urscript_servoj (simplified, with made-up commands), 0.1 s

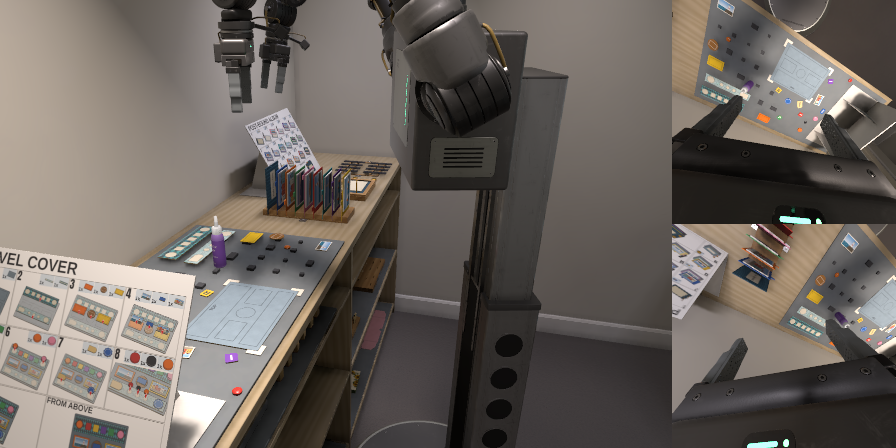R joints -14 128 14 106 -61 32 101, 453 -501 1290, 17 8 -98, -46 89 -1, 110. L joints 150 -9 -134 98 -26 52 -156, 457 -11 1318, 0 0 -100, 0 100 0, 110. Torso joints 882. Base. Camera 275 1018 1467, -1 -93 -38, -100 1 0
right: servoj([-0.2514, 2.2426, 0.2411, 1.8572, -1.0730, 0.5650, 1.7556])
right: rq_move(0)
left: servoj([2.6170, -0.1498, -2.3322, 1.7078, -0.4595, 0.9076, -2.7305])
left: rq_move(0)
set_torso([0.882])
set_base([0.000, 0.000, 0.0000])

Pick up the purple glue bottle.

right: servoj([-0.1514, 2.1737, 0.0974, 1.8747, -0.9845, 0.5271, 1.5047])
set_base([0.000, 0.000, 0.0005])
